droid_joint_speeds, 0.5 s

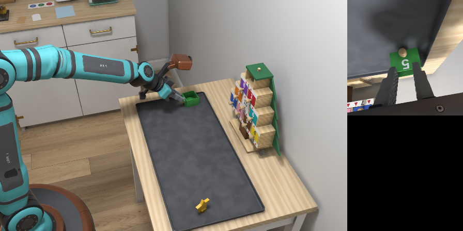R joints -30 4 118 -41 19 52, 718 317 57, 69 14 -71, -20 98 0, 24. Camera 487 -849 1050, 13 72 -68, 98 -18 -1

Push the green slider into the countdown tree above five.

[0.01, 0.06, 0.03, -0.19, -0.06, 0.20, 0.78]
